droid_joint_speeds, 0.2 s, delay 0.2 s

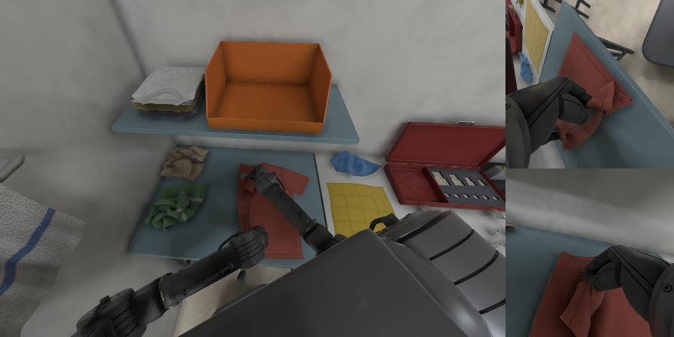R joints 4 14 -12 91 -14 -50 78, 551 -240 815, 40 27 -88, 68 -73 8, 0, tips 11 44 101, 19 47 106, 3 50 106, -11 41 103, -23 43 92. L joints 29 7 -86 105 10 -80 -25, 303 -109 837, 55 27 -79, 17 89 42, 0, tips 14 -37 103, 18 -50 106, 4 -49 104, -10 -44 102, -23 -46 92. Torso joints 811. Base. Head -26 52. Camera 121 -34 1475, 56 -27 -78, -43 -90 0

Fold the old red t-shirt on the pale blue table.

[0.00, 0.00, 0.00, 0.00, 0.00, 0.00, 0.00, 1.00, 0.000, 0.000, 0.000, 0.000, 0.000, 0.000, 0.000, 0.000, 0.000, 0.000, 0.000, 0.000, 0.000, 0.000, 0.000, -0.01, -0.02, -0.03, -0.08, -0.04, -0.01, -0.01, 1.00, 0.000, 0.000, 0.000, 0.000, 0.000, 0.000, 0.000, 0.000, 0.000, 0.000, 0.000, 0.000, 0.000, 0.000, 0.000, 0.000, 0.000, 0.000, 0.00, 0.00, 0.00]
